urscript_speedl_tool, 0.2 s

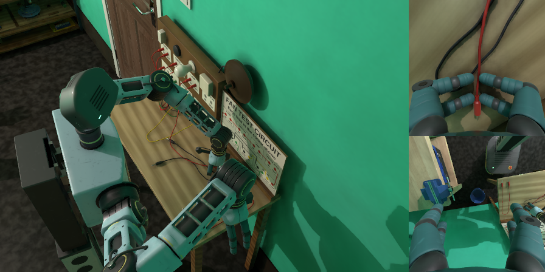R 81 946 478, 0 100 0, -39 0 92, 112, tips 19 -66 131, 19 66 131, -19 66 131, -19 -66 131. L 70 1389 958, -7 100 2, 19 0 98, 6, tips 19 11 109, 19 -12 109, -19 -11 108, -19 12 108. Base. Camera 1382, 1 77 63, 100 -2 0

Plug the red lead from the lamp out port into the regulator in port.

speedl(in_tool([0.000, 0.000, 0.000, 0.00, 0.00, 0.00]), a=5) # right
rq_move(0) # right
set_thumb([0.000, 0.000, 0.000]) # right
set_index([0.000, 0.000, 0.000]) # right
set_middle([0.000, 0.000, 0.000]) # right
set_ring([0.000, 0.000, 0.000]) # right
speedl(in_tool([0.000, 0.000, 0.000, 0.00, 0.00, 0.00]), a=5) # left
rq_move(255) # left
set_thumb([0.000, -0.016, 0.000]) # left
set_index([0.000, 0.010, -0.002]) # left
set_middle([0.000, 0.013, 0.000]) # left
set_ring([0.000, -0.013, 0.000]) # left
set_base([0.000, 0.000, 0.00])
